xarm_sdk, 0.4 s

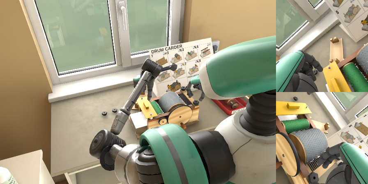R 477 -156 1016, -1 -1 -100, 87 49 -1, 37, tips 15 21 125, 24 72 126, 6 72 125, -10 40 65, -22 40 58. L 542 73 1053, -1 3 -100, -100 -1 1, 35, tips 15 -12 124, 15 -81 125, 7 -43 74, -10 -41 66, -21 -39 60. Base. Camera -215 331 1655, 77 -22 -59, -31 -95 -5
right.set_servo_cartesian([476.8, -155.9, 1016.4, -179.6, 0.2, 119.2])
right.set_gripper_position(323)
right.move_thumb(14.9, 20.7, 124.6)
right.move_index(23.5, 72.2, 125.7)
right.move_middle(6.4, 72.3, 125.3)
right.move_ring(-9.8, 40.0, 65.1)
right.move_little(-21.9, 39.6, 58.1)
left.set_servo_cartesian([541.9, 72.5, 1053.4, 179.4, 1.5, -89.4])
left.set_gripper_position(308)
left.move_thumb(14.8, -12.1, 124.2)
left.move_index(14.6, -80.7, 125.2)
left.move_middle(6.7, -43.1, 74.3)
left.move_ring(-9.9, -40.5, 66.2)
left.move_little(-21.0, -38.7, 59.7)
base.move(0.0, 0.0, 0.0)

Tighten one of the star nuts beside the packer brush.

right.set_servo_cartesian([518.6, -157.9, 1031.4, -179.6, 0.0, 135.0])
right.set_gripper_position(322)
right.move_thumb(15.1, 20.8, 124.6)
right.move_index(23.5, 72.2, 125.8)
right.move_middle(6.7, 72.2, 125.3)
right.move_ring(-9.8, 39.9, 65.7)
right.move_little(-21.1, 39.1, 59.4)
left.set_servo_cartesian([542.2, 72.5, 1053.2, 179.4, 1.5, -89.4])
left.set_gripper_position(311)
left.move_thumb(14.9, -12.5, 124.3)
left.move_index(14.7, -80.2, 125.3)
left.move_middle(6.7, -43.1, 74.4)
left.move_ring(-10.0, -40.7, 65.5)
left.move_little(-20.7, -38.6, 59.7)
